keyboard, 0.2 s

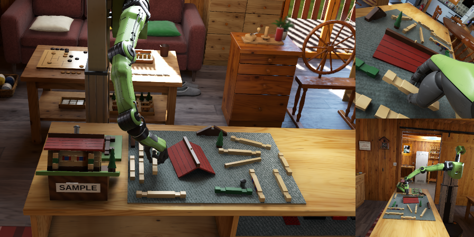R -11 985 1421, -1 100 8, 100 0 6, 13, tips 15 32 124, 24 61 125, 7 61 125, -10 42 56. Base. Camera 1036, 4 49 87, 100 -8 0

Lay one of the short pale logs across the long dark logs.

> r9 x13
